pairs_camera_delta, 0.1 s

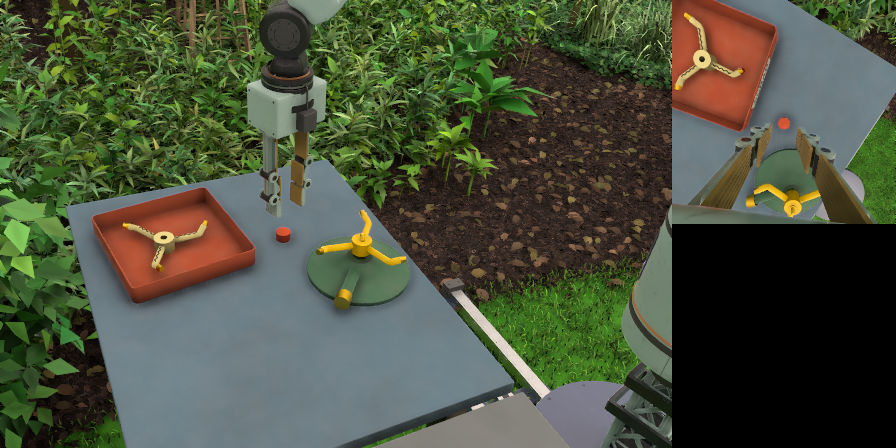R -97 -50 1294, -6 81 59, 70 -39 60, 49. Base. Camera 833, 7 -80 -59

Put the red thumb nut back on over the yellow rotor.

position x=-5 y=+22 z=+19 rotation rx=+0.5 ry=-0.7 rz=+1.1 grip=-1 | base forward=+0 left=+0 turn_left=+0.0
